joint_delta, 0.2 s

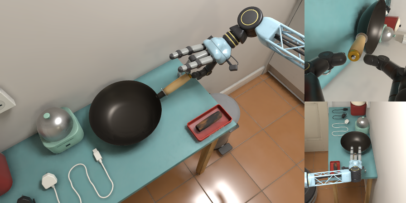R joints 44 97 88 81 -39 77 -87, 744 139 122, -34 77 -54, -23 48 84, 33, tips 0 -30 158, 30 121 160, 0 27 160, -30 123 158. Torso joints 499. Base. Camera 189 244 894, 50 5 -86, -3 -100 -7

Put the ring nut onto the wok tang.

R502498503489503513494507t500495500i500505495m500505500r500501499
